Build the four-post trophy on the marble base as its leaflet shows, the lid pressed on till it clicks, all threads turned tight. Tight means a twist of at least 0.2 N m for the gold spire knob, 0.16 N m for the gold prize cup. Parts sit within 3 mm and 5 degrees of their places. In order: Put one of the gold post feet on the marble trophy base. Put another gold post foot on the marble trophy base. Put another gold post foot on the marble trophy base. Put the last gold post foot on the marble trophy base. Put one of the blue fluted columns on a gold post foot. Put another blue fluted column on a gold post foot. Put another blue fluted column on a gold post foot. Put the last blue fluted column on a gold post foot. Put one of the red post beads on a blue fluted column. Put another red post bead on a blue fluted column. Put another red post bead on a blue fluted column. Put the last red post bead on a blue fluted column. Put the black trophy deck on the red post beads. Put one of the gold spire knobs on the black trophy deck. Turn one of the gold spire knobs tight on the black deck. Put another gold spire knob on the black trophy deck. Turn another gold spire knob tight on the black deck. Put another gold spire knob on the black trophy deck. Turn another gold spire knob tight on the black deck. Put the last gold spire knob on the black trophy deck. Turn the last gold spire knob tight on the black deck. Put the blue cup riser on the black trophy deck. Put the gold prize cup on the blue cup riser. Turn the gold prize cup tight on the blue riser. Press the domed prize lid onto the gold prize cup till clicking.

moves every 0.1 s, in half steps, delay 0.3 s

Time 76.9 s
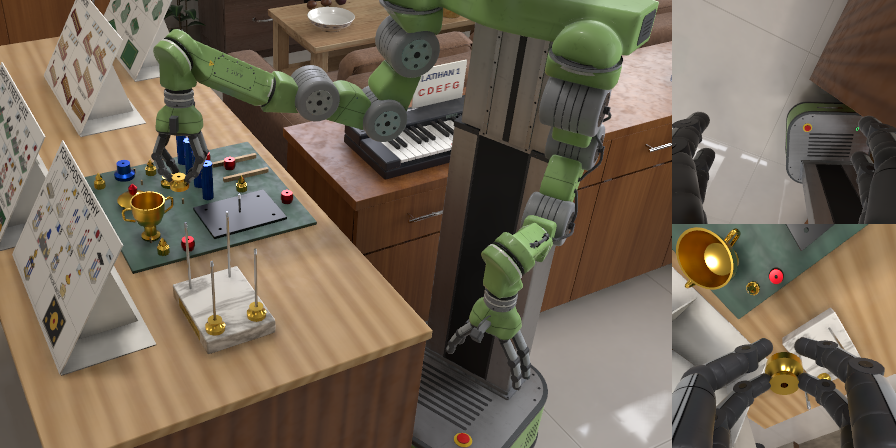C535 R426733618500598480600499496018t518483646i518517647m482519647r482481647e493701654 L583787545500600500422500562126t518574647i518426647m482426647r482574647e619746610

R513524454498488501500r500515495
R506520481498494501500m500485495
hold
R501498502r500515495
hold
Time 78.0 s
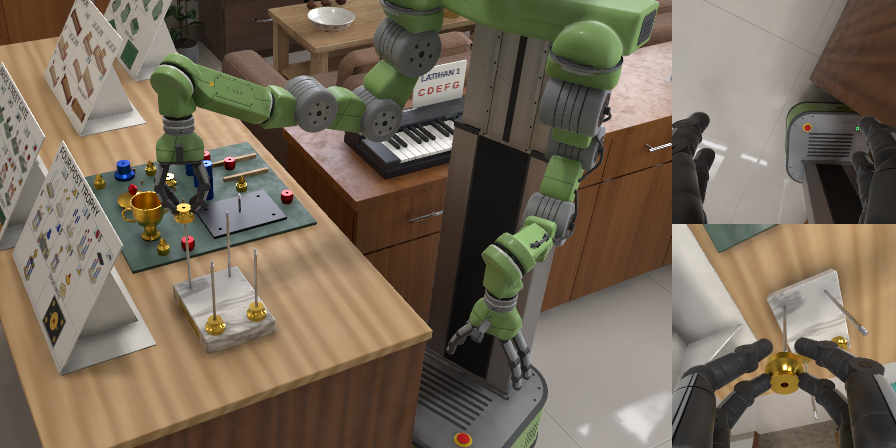C535 R431735597503598478599500515018t518483646i518517647m482519647r482481647e492702646 L584787545500600500422500562126t518574647i518426647m482426647r482574647e619746610

R502506500m500483493
R502508500
R504510501m500482493
R503510503r500518494
R501510502m500482493
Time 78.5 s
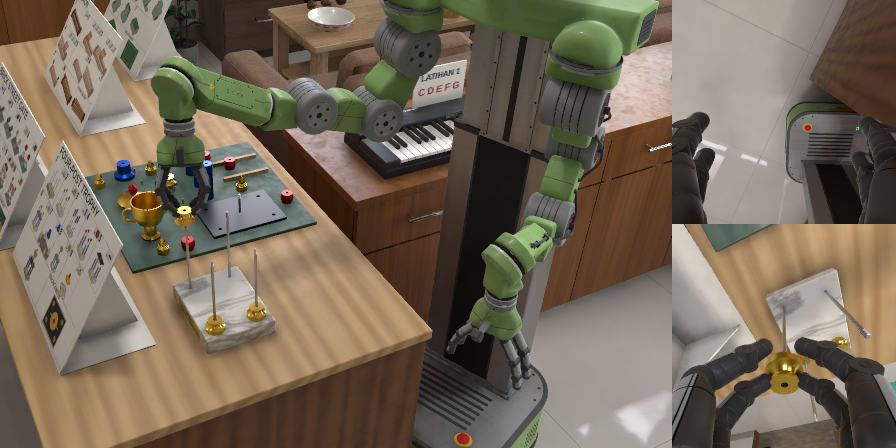C535 R431737597503597477599500515018t518483646i518517647m482519647r482481647e492704646 L584787545500600500422500562126t518574647i518426647m482426647r482574647e619746610

R502508500r500518493
hold
Rr500519493
R501498502m500481492
hold
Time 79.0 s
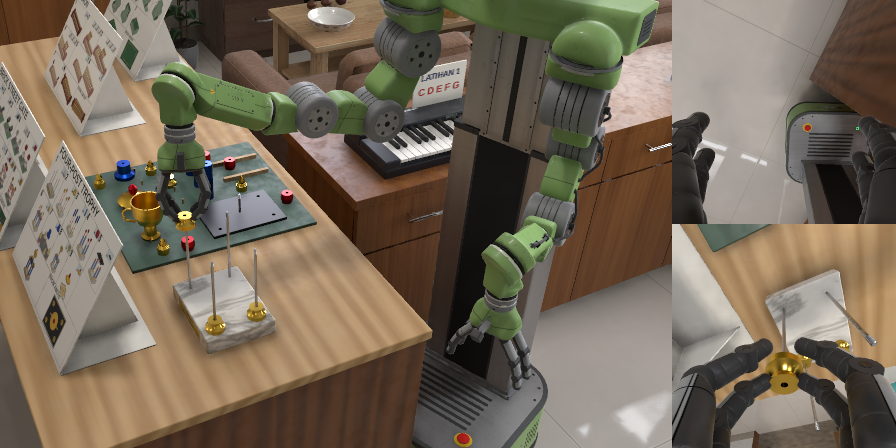C535 R431740597503597477599500515018t518483646i518517647m482519647r482481647e492706647 L583787545500600500422500562126t518574647i518426647m482426647r482574647e619746610

Rr500519492
hold
Rr500520492
R504498501
hold
Rm500480491
Rr500520492
hold
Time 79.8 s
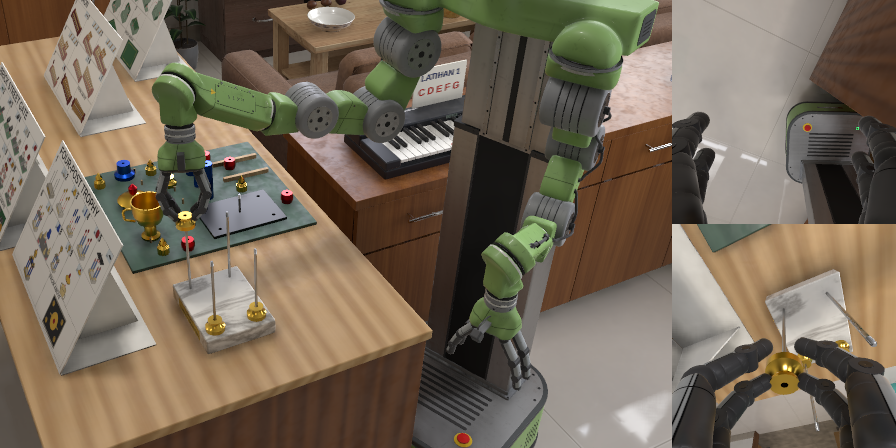C535 R431740597503597477599500515018t518483646i518517647m482519647r482481647e492706647 L584787545500600500422500562126t518574647i518426647m482426647r482574647e619746610

R501510502
R501532502
R502550500r500521491
R502558500500500500500m500479492
R504562501
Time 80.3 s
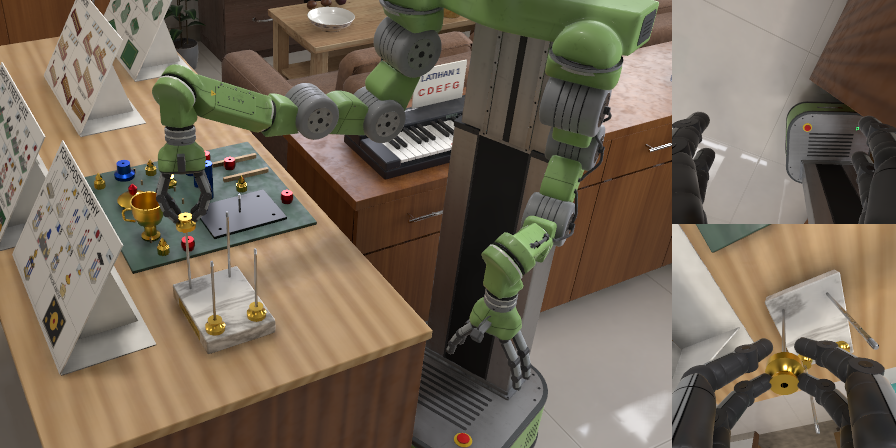C535 R431744598503597477599500515018t518483646i518517647m482519646r482481647e492708647 L584787545500600500422500562126t518574647i518426647m482426647r482574647e619746610

R504562501
R502560500r500521491
R501560502m500478491
R501562502
R502562500
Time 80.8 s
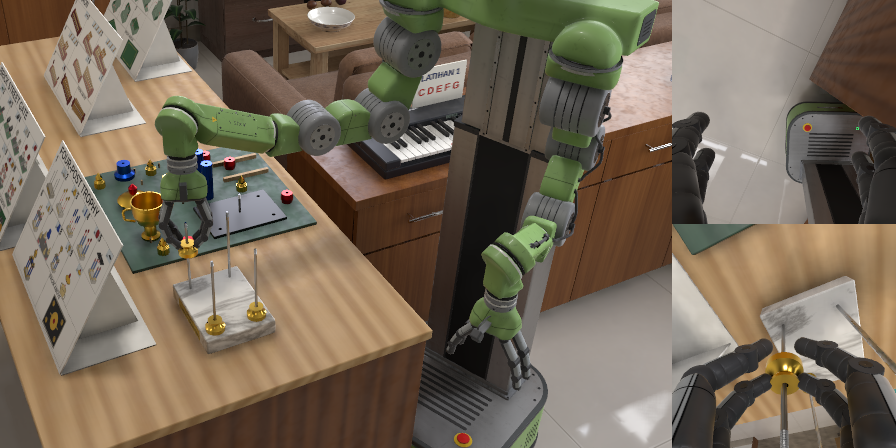C535 R431761597504597478599500515018t518483646i518517647m482519647r482482647e494719648 L584787545500600500422500562126t518574647i518426647m482426647r482574647e619746610

R504556501r500522491
R504548501m500477491
R502536500
R501526502
R501514502t500494500i500506500m500483492r500516492
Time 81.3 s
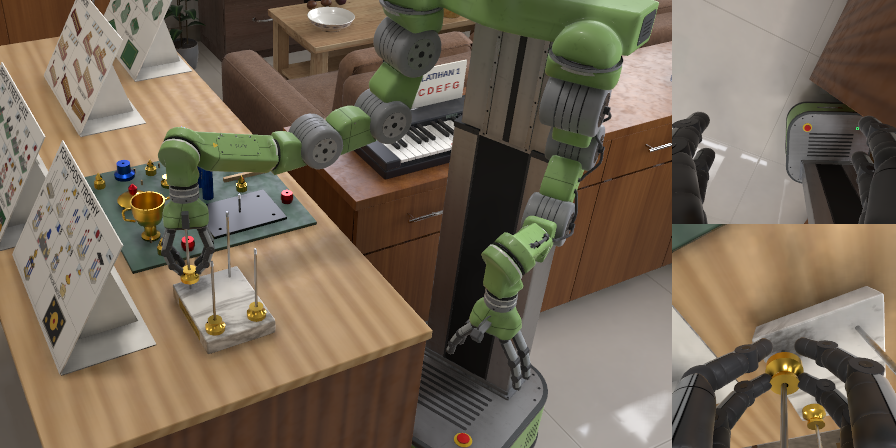C535 R431777597504597478599500515018t518483646i518517647m482519647r482482647e496727649 L583787545500600500422500562126t518574647i518426647m482426647r482574647e619746610

Rt500488500i500512500m500490493r500509493
Rt500488500i500512500m500493494r500506494
Rm500495495r500505495
Rm500497497r500503497
Rm500499499r500501499
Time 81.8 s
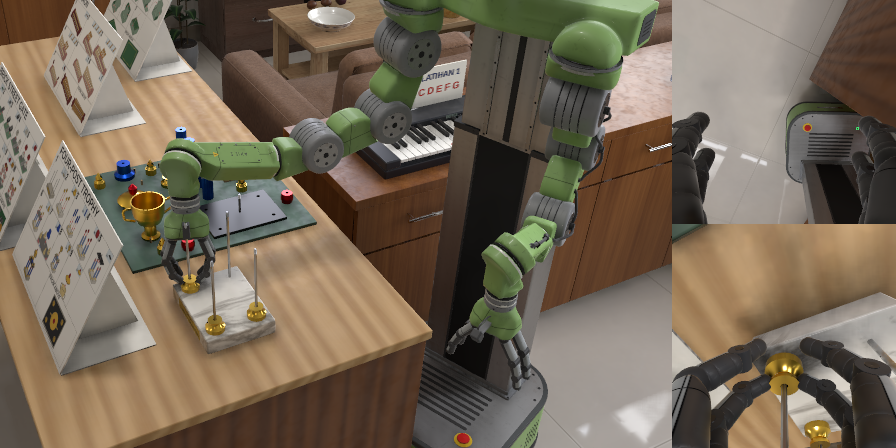C535 R431781597504597477599500515038t518473646i518526647m482519644r482480644e496729649 L584787545500600500422500562126t518574647i518426647m482426647r482574647e619746610

Rm500501500r500499500
Rm500502501r500498501
Rm500504502r500497502
Rm500506502r500495502
Rm500508503r500493503
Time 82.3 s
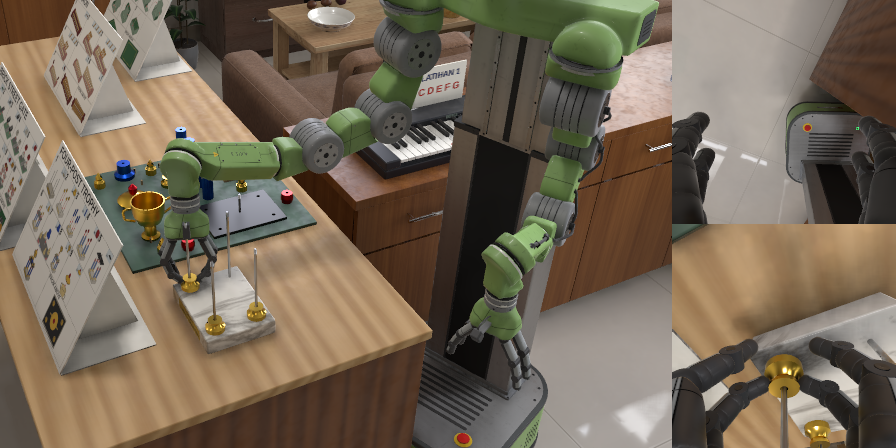C535 R431781598503597477599500515044t518470646i518530647m482521643r482479643e496729649 L584787545500600500422500562126t518574647i518426647m482426647r482574647e619746610

Rr500494502
Rm500504501
R502486511500504498500
R499466529502510499500r500499500
R498452551503524495500
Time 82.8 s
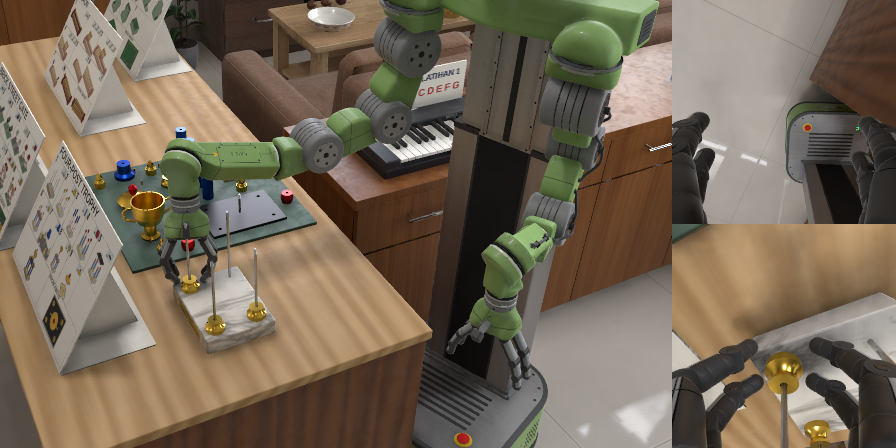C535 R431781598503597477599500515044t518470646i518530647m482529647r482471646e496729649 L584787545500600500422500562126t518574647i518426647m482426647r482574647e619746610

R502450572507540489500
R503458583509554488500
R505472583511566486500
R505482583514572485500
R504486581514574485500
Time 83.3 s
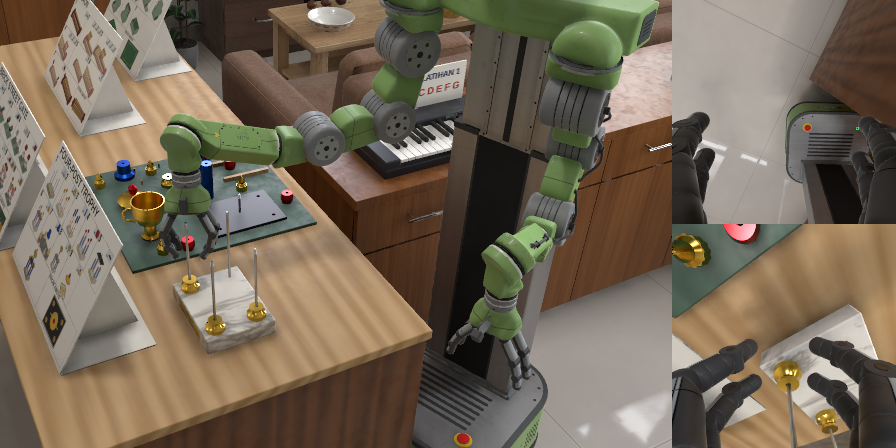C535 R431770613503598480599494485044t518470646i518530647m482530646r482470647e497727655 L584787545500600500422500562126t518574647i518426647m482426647r482574647e619746610

R502486579513576487500
R501486576513576489500
R497486573514574491500t500501500i500498500m500498500r500502500
R494486570514574491500t500506499i500491498m500491498r500509498
R491488566514576491500t500501500i500497500m500498500r500502500
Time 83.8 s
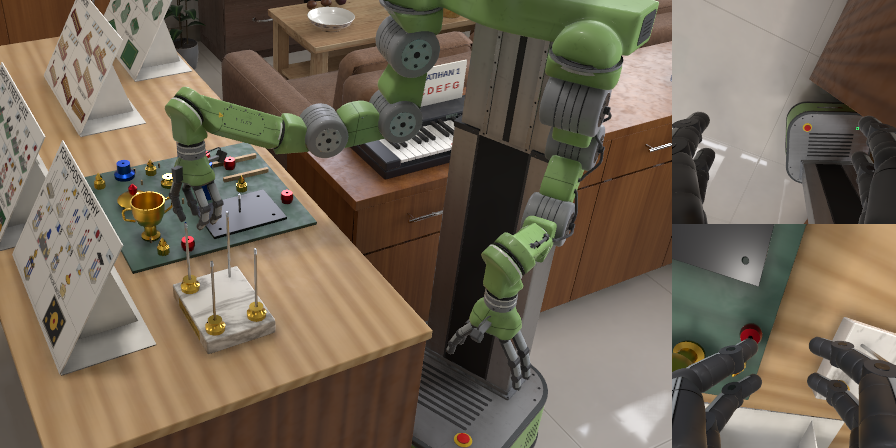C535 R431766635504599489564489424044t518470646i518530647m482530646r482470647e499726662 L583787545500600500422500562126t518574647i518426647m482426647r482574647e619746610

R487488563514576495500t500506499i500491498m500491498r500509498
R485490562513574497500t500499501i500503501m500503501r500497501
R484490560513574497500
R480490559515574497500
R476490558515574499500
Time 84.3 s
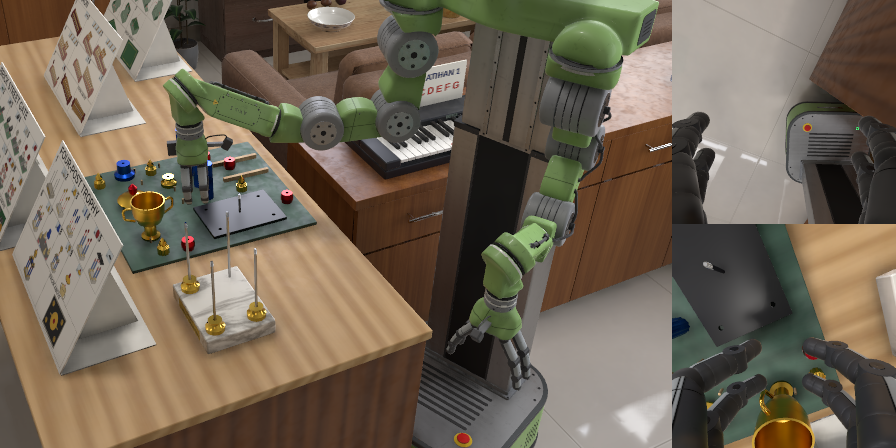C535 R428763653505600497498498400032t518475646i518523646m482523645r482477645e497724667 L583787545500600500422500562126t518574647i518426647m482426647r482574647e619746610

R472494557514572503500t500499500
R470494559516572504500m500501500r500499500
R468494558515574506500
R464496557515574508500
R462498559515574508500
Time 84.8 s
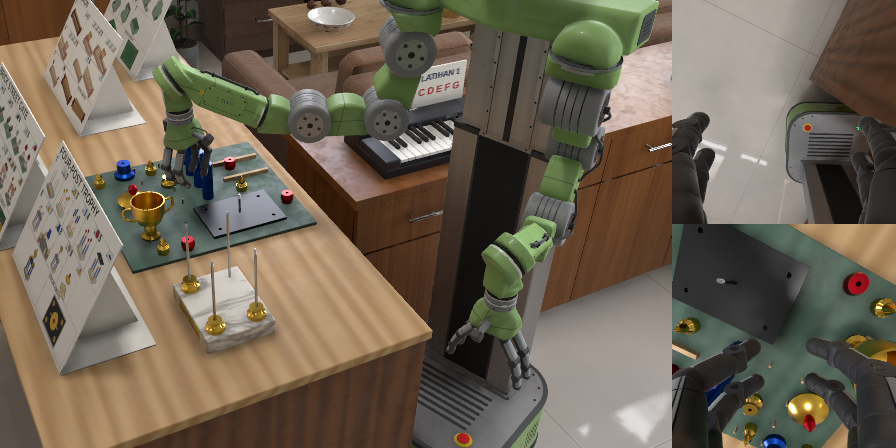C535 R420762669507600506433510426040t518472647i518528647m482527646r482473647e489722671 L583787545500600500422500562126t518574647i518426647m482426647r482574647e619746610

R460496558514572509500
R459498560516572512500
R457498562516572512500
R459510560515568514500
R465534553513560513500
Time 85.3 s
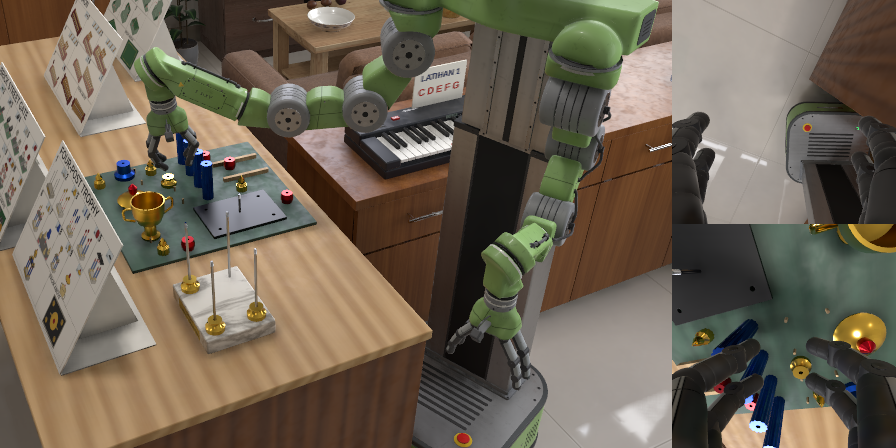C535 R409761686509599515401510489040t518472647i518528647m482528646r482472647e477722676 L583787546500600500422500562126t518574647i518426647m482426647r482574647e619746610

R476550540510544511500
R487554520504522507500
R497542505503506507500
R502518499501500504500
hold
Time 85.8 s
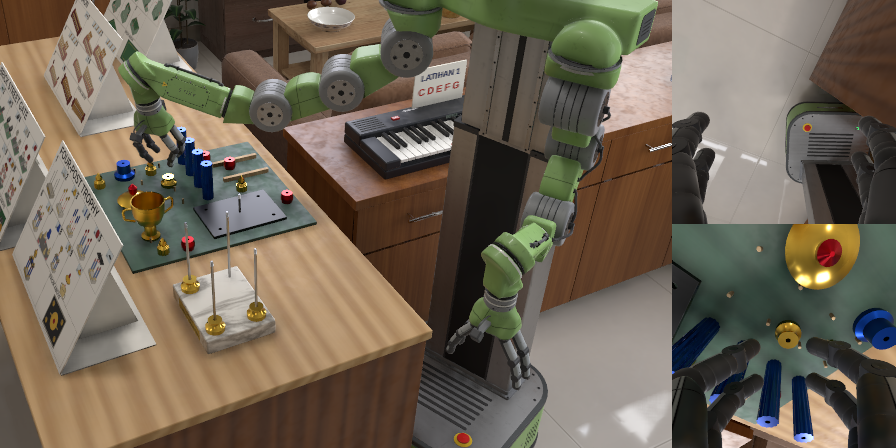C535 R400771698510597520407502537040t518472647i518528647m482528646r482472647e470722680 L583787546500600500422500562126t518574647i518426647m482426647r482574647e619746610

hold
hold
hold
R501520502
R501542502t500502500i500498500m500498500r500502500
R501548502t500505499i500494499m500494499r500506499
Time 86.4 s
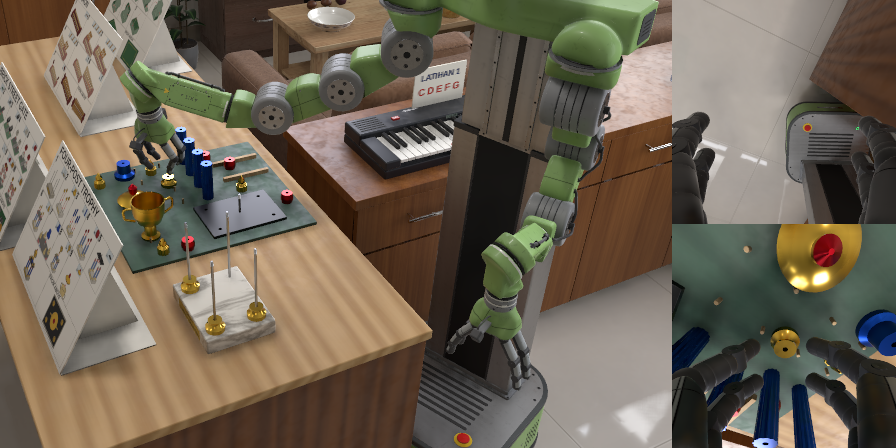C535 R400774698508597521407500537040t518472647i518528647m482528646r482472647e471723680 L583787545500600500422500562126t518574647i518426647m482426647r482574647e619746610

R502544500t500502500i500499500m500498500r500502500
R502534500
R502524500i500502500
R502512500
hold
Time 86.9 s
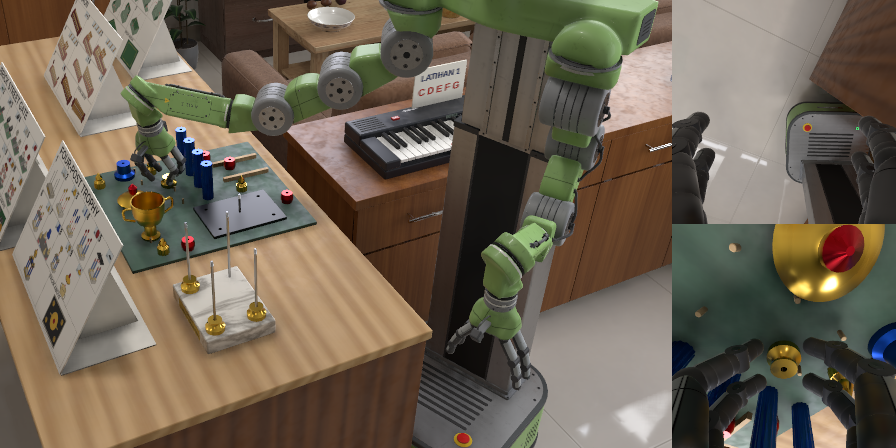C535 R400785698509597521407501537034t518475646i518525646m482525646r482475646e471724680 L583787545500600500422500562126t518574647i518426647m482426647r482574647e619746610

hold
Rt500503500i500498500m500498500r500502500
Rt500505500i500496500m500496500r500505500
Rt500505500i500496500m500496500
Rt500505500i500496500m500496500r500505500
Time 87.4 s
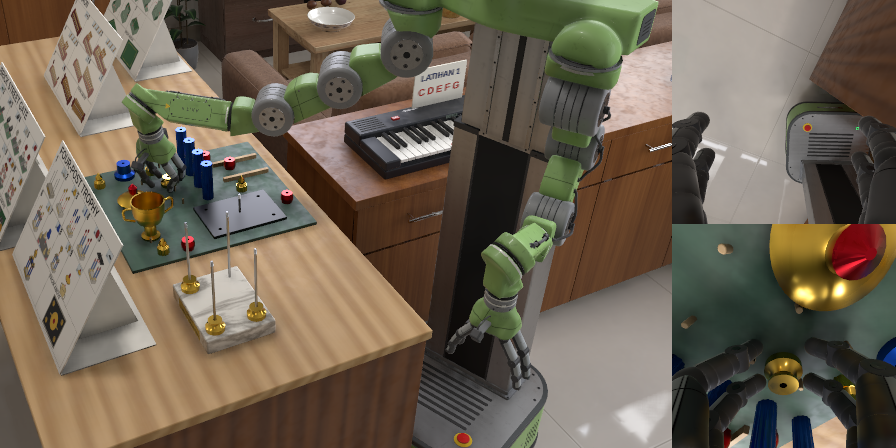C535 R400788698508597521407500537035t518475647i518526646m482525646r482475646e471724680 L583787545500600500422500562126t518574647i518426647m482426647r482574647e619746610

Rt500504500i500496500m500496500r500504500
Ri500496500m500496500
Rt500502499i500498499m500498499r500503499
Rt500505498i500493498m500491497r500509497
Rt500510496i500487495m500485494r500516494
Rt500511496i500485494m500482493r500519493
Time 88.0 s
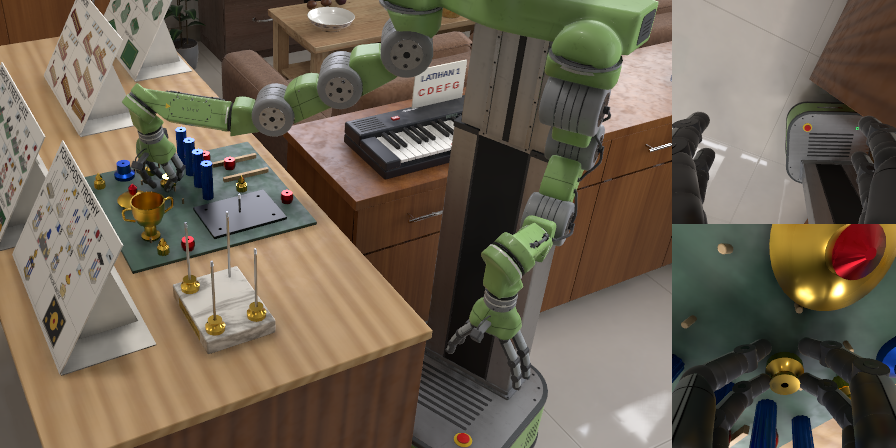C535 R400788698508597521407500537021t518482647i518519646m482520647r482480647e472724680 L583787545500600500422500562126t518574647i518426647m482426647r482574647e619746610

Rm500482493r500518493
Rt500491504i500509505m500498501r500501501
hold
Rt500491503i500510505m500497501
Ri500504501m500496500
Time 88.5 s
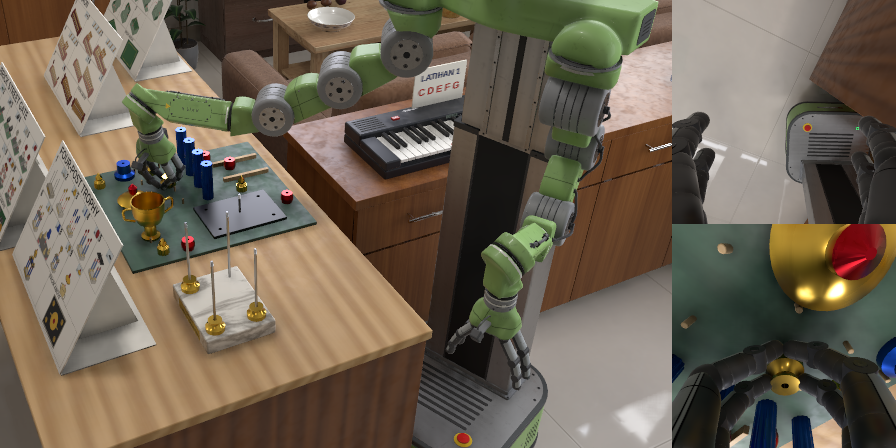C535 R400788698508597521407500537000t518493643i518506641m482519646r482482646e472724680 L583787545500600500422500562126t518574647i518426647m482426647r482574647e619746610

R504498501m500495499r500503499
R504490501m500495499e500492500 L502492500e500492500
R504478501m500495499r500504499e500478500 L502478500e500478500
R502462500m500494498e500464500 L502464500e500464500
R504450499r500505498e500460500 L504454501e499458498
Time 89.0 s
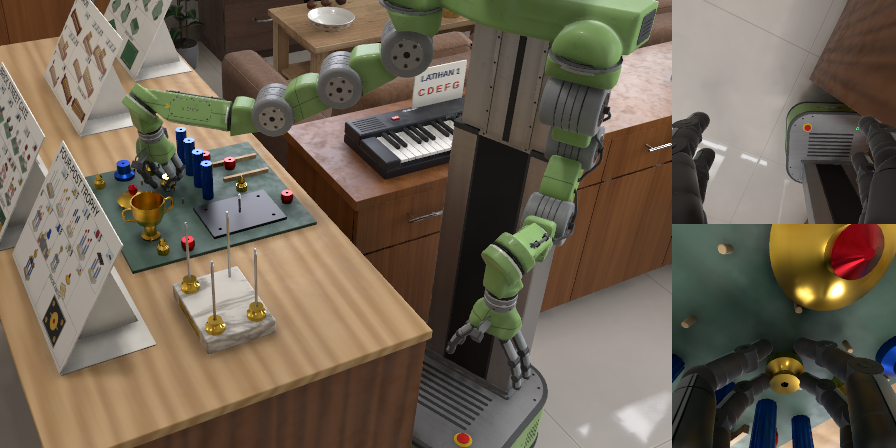C535 R400787698508597521407500537019t518483647i518517647m482520648r482480647e472724680 L583787545500600500422500562126t518574647i518426647m482426647r482574647e619745610

R504446499m500494498r500506498e500458500 L504450501e499456498
R504450499m500494498e498456500 L502452499e499456498
R502454500e498456500 L502456500e499456498
R502456500r500507498e498458500 L502458500e500458500
R504460501m500493498e498460500 L502462500e500462500
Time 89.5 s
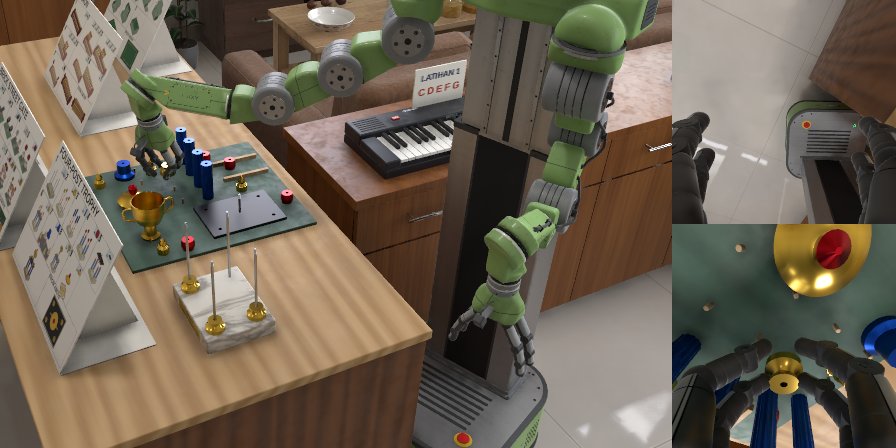C535 R400776698508597521407500537019t518483646i518517646m482519647r482480647e472714680 L584775546500600500422500562126t518574647i518426647m482426647r482574647e619734610

R504460501r500508497e500458500 L502462500e499462498
R504458501m500493497e498456500 L502460500e500460500
R502456500r500509497e498456500 L502460500e500460500
R502466500m500492497e498458500 L502468500e500464500
R504480501e500468500 L504482501e500476500
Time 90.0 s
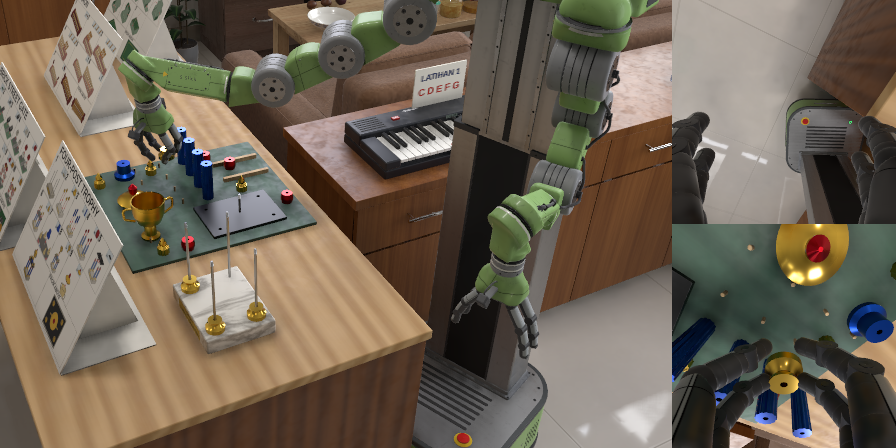C535 R400765698508597521407500537019t518483646i518517646m482519647r482481647e472702680 L583764546500600500422500562126t518574647i518426647m482426647r482574647e619723610

R504492499r500509497
Rm500491497
Rr500510497 L502498500
hold
Rm500490497
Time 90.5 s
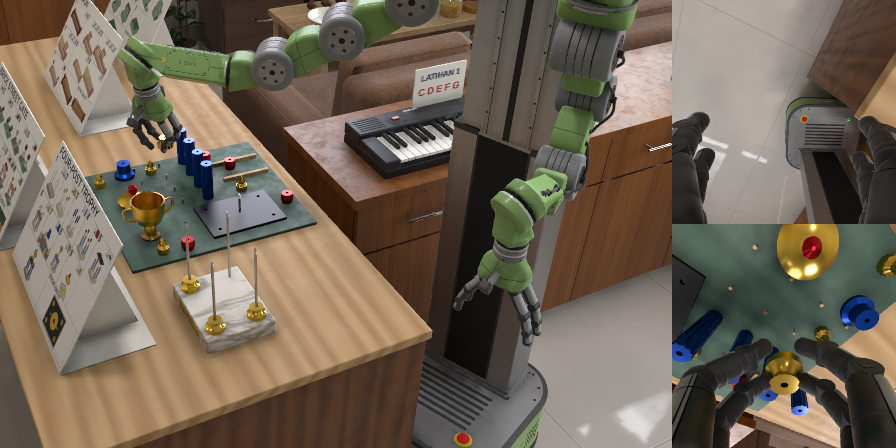C535 R400759698509597521407500537019t518483646i518517646m482519647r482481647e472696680 L584759546500600500422500562126t518574647i518426647m482426647r482574647e619718610

R509492488500494500500r500510497
R521486464498482500500r500511497
R531480437496472499500m500489497
R539474419494464499500
R546470410494458499500r500511497
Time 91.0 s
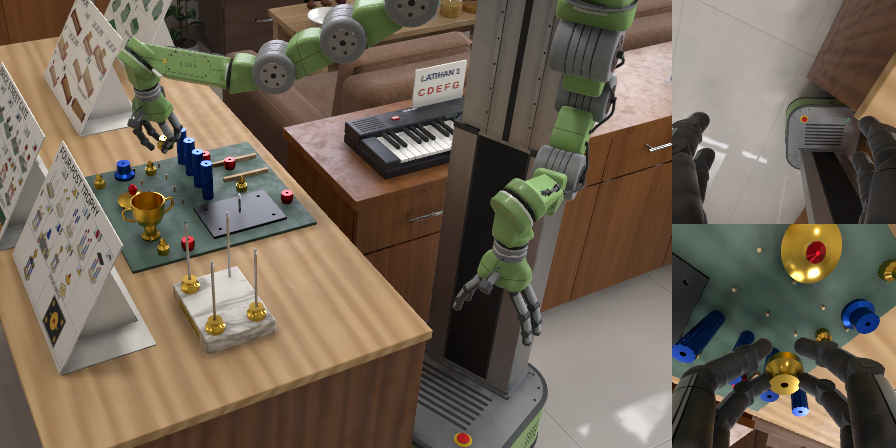C535 R401758695507598521405500531019t518483646i518517646m482519647r482481647e474700678 L583758546500600500422500562126t518574647i518426647m482426647r482574647e619718610

R548470409494458499500m500488496
R548472409494458499500r500512497
R548472410496456499500
R548472410497456497500r500512496
R550472409497456497500m500487496
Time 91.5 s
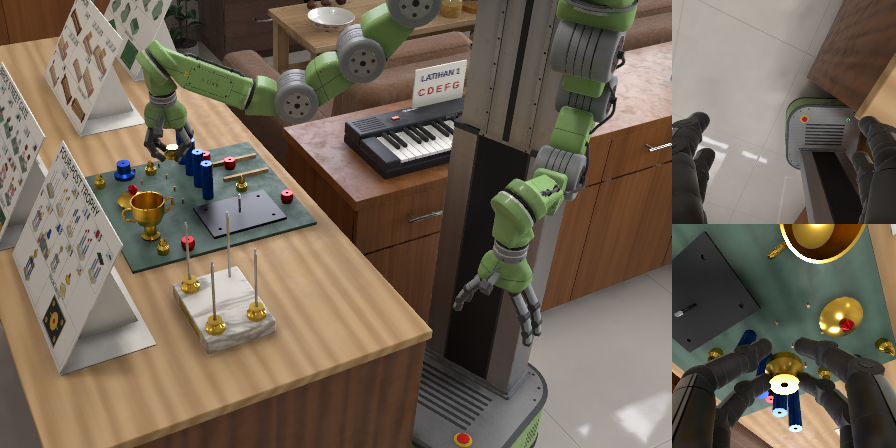C535 R413751671499599517400500494019t518483646i518517646m482519647r482481647e486712668 L584758546500600500422500562126t518574647i518426647m482426647r482574647e619718610

R552472409498456500500
R553472412498456500500r500512495
R555470412498456500500m500487495r500513495
R557470413500454502500m500486495
R559472415501454502500
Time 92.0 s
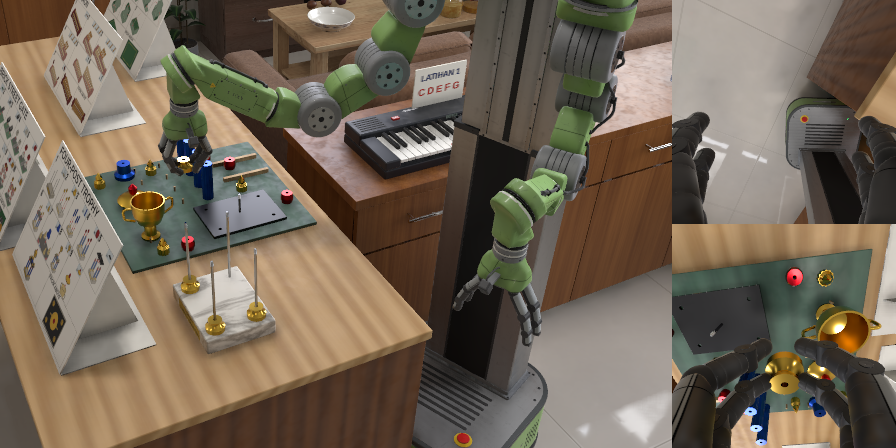C535 R426744646493599514412500453019t518483647i518517646m482519647r482482647e498712660 L583758546500600500422500562126t518574647i518426647m482426647r482574647e619718610

R558472417502454500500
R558472417502454500500r500513495
R560472418501454502500m500485495
R562474420501454502500
R562476420503454503500m500485494
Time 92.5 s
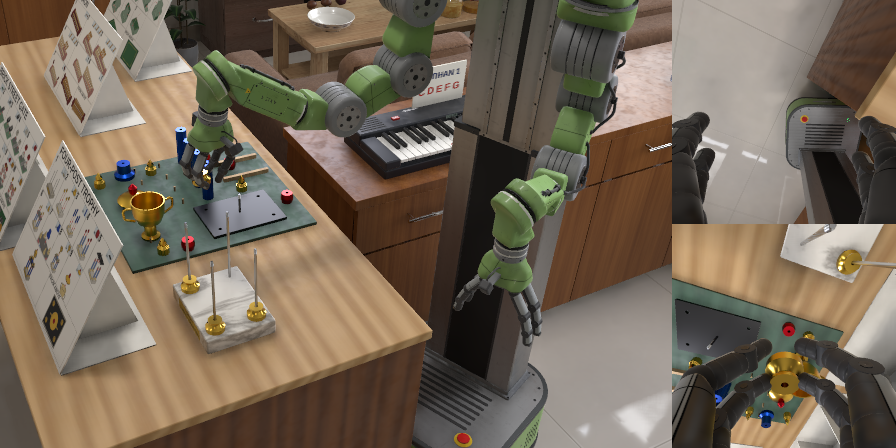C535 R441736623485598510440499420019t518483647i518517646m482519647r482482647e509708653 L584758546500600500422500562126t518574647i518426647m482426647r482574647e619718610

R553490432503460503500r500514495
R535514455501474502500m500484494
R520522478500486500500
R508510494500494500500
Rr500515494
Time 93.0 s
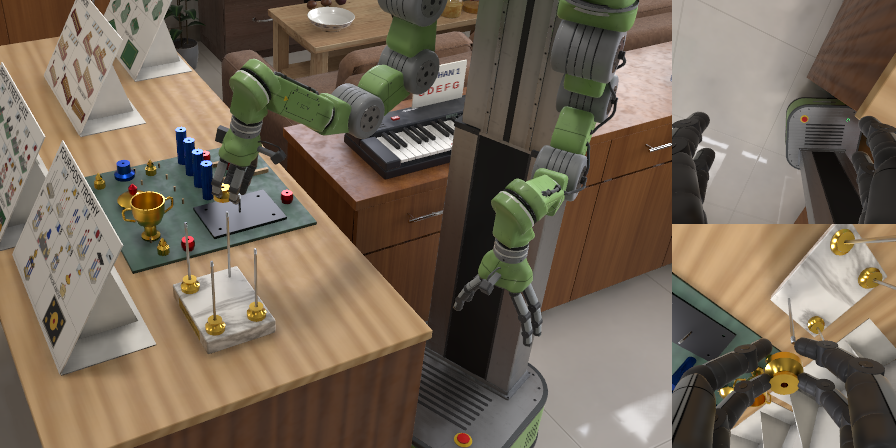C535 R455734604479597506473500404019t518483646i518517646m482518647r482481647e517708648 L584758545500600500422500562126t518574647i518426647m482426647r482574647e619718610

hold
Rm500484494
hold
R500502500r500516494
R500506500
R502508500m500483494
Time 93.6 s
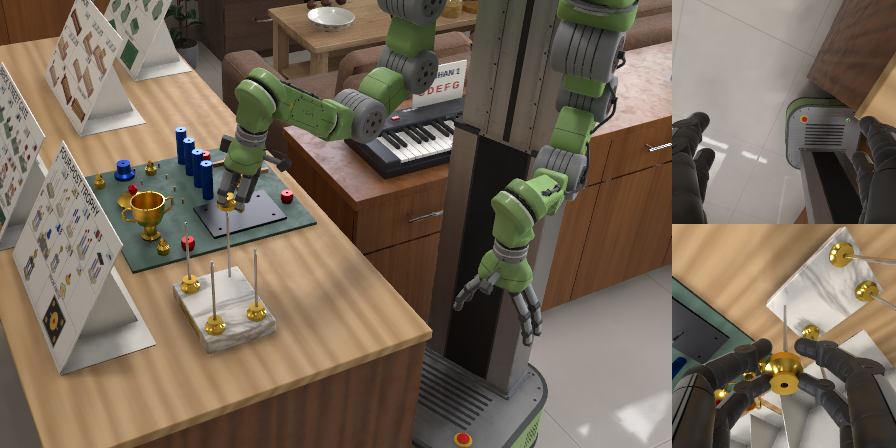C535 R456735603478597506476501403019t518483646i518517646m482518647r482481647e517709648 L584758546500600500422500562126t518574647i518426647m482426647r482574647e619718611

R501510502
R501510502e501500502
R501510502r500517494e501498502
R502508500e501500502
R502510500e503500503 Le500502500
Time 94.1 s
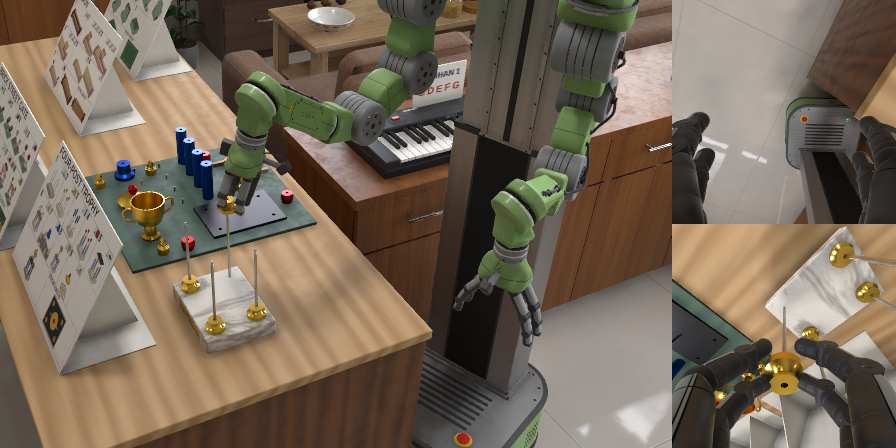C535 R456737602478597506476501403019t518483646i518517646m482518647r482481647e518711648 L584758545500600500422500562126t518574647i518426647m482426647r482574647e619717611

R502506500m500482494
hold
R501500502
Rm500482493r500518494
hold
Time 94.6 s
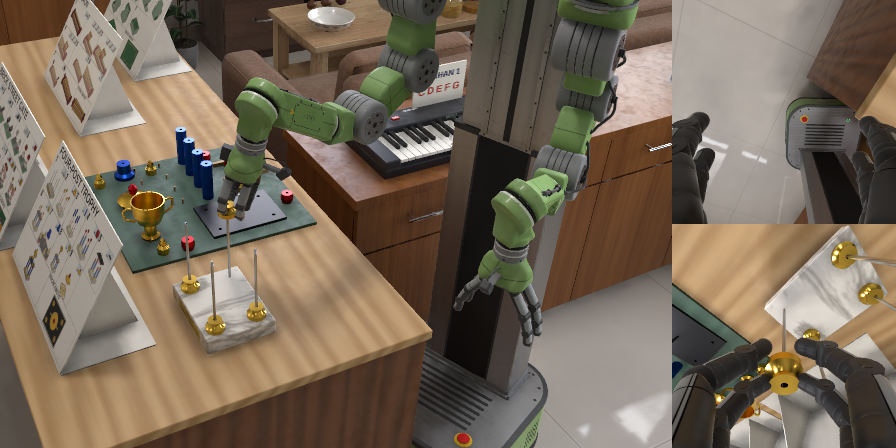C535 R456740602478597506476501403019t518483646i518517646m482518647r482481647e518711649 L584758545500600500422500562126t518574647i518426647m482426647r482574647e619717611

hold
R501520502r500518493
R501544502r500519493
R502556500
R502560500m500481492
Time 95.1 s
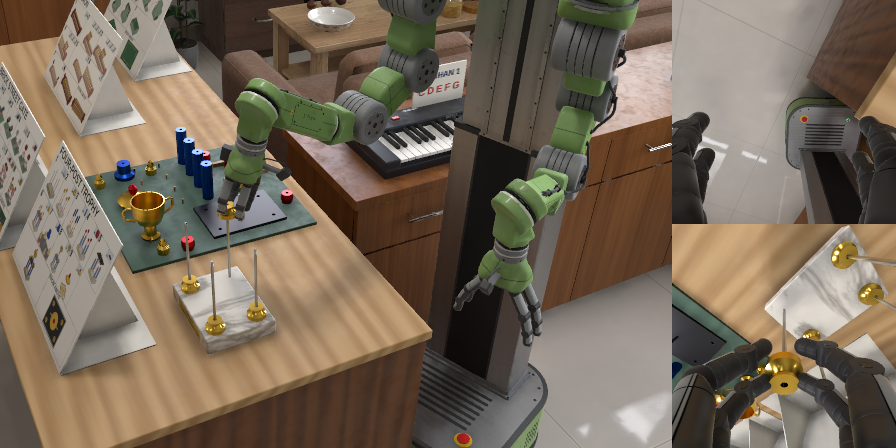C535 R456741602478597506476500403019t518483646i518517646m482518647r482481647e518712649 L584758545500600500422500562126t518574647i518426647m482426647r482574647e619717611

R501562502
R501562502
R501562502r500519492
R501562502r500520492
R502560500
